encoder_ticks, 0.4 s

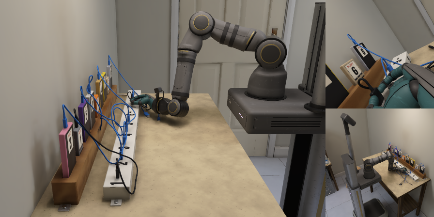R joints 21 66 23 110 29 -90 63, 563 -99 870, 99 -5 -14, -5 -100 2, 4, tips 18 27 91, 15 51 93, 5 37 52. Torso joints 565. Base. Camera 473 1068 1243, -3 -94 -33, -100 3 1
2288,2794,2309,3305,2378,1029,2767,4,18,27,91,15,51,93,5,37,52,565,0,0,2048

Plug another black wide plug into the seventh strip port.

2274,2826,2298,3282,2371,1006,2774,0,18,49,77,20,29,77,5,38,52,563,0,0,2048
